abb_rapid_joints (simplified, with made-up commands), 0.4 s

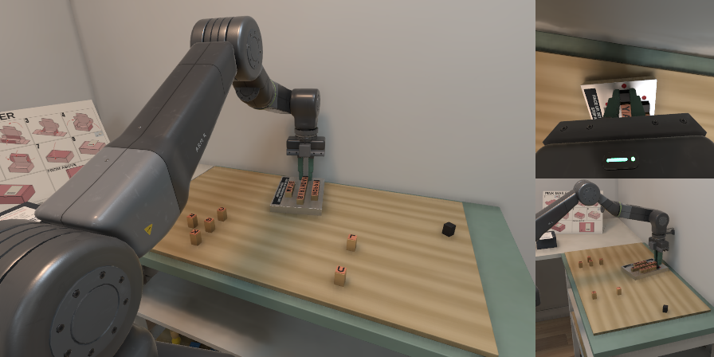R joints 8 72 34 0 74 -7, 775 -160 47, 0 0 -100, 0 -100 0, 17. Torso joints 496. Camera -87 -232 423, 89 20 -41, 20 -98 -4
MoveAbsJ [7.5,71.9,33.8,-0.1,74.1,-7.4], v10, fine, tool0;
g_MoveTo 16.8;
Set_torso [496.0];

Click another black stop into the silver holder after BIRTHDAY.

MoveAbsJ [7.5,71.7,34.1,-0.1,73.9,-7.4], v10, fine, tool0;
g_MoveTo 31.8;
